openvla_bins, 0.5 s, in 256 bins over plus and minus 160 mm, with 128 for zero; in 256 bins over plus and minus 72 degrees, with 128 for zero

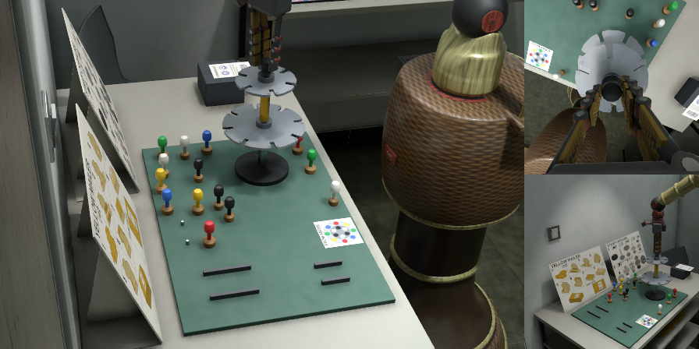R 11 -255 1737, -3 80 60, -67 -46 58, 30. Base. Camera 1146, 4 -80 -60

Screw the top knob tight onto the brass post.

128 128 128 127 143 139 88 128 128 128
